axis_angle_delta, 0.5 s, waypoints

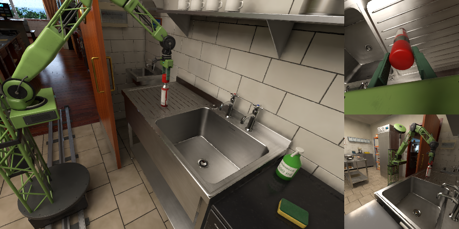R 871 -236 230, 0 0 -100, 11 99 0, 53. Base. Camera 229 -1173 622, 52 67 -52, 81 -58 7

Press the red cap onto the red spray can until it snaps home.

position: -0.1 0.1 -3.3; rotation: -0.67 0.74 -0.02 0.3; gripper: 4.7
base: 0.0 0.0 0.0
